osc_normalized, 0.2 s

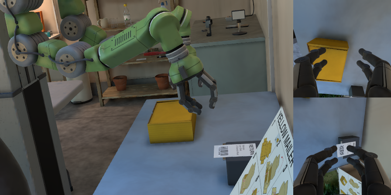R 620 -289 198, 36 1 -93, 93 2 36, 23, tips 18 -20 147, 18 19 146, -18 20 147, -18 -20 147. L 513 134 132, 1 -14 -99, 99 15 -1, 83, tips 18 50 147, 18 -49 147, -18 -49 147, -18 49 147. Base. Camera 745 -1393 594, -24 92 -30, 97 21 -13

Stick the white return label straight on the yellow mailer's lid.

[0.057, -0.076, 0.019, 0.004, -0.057, -0.015, 0.64, 0.000, 0.000, 0.000, 0.000, 0.000, 0.000, 0.000, 0.000, 0.000, 0.000, 0.000, 0.000, 0.024, -0.018, 0.016, 0.021, -0.027, -0.096, -0.33, 0.000, 0.000, 0.000, 0.000, 0.000, 0.000, 0.000, 0.000, 0.000, 0.000, 0.000, 0.000, 0.000, 0.000, 0.000]
